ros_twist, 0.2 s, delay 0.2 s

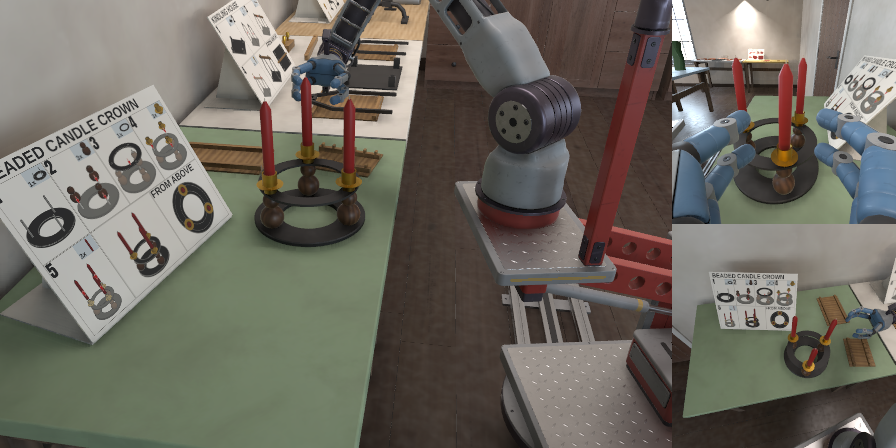R 697 -227 212, 22 97 -8, 97 -22 4, 60, tips 19 -38 147, 18 38 147, -18 38 147, -18 -37 147. Base. Camera 723 1045 644, -4 -85 -52, -100 5 0

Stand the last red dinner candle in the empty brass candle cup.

finished: true
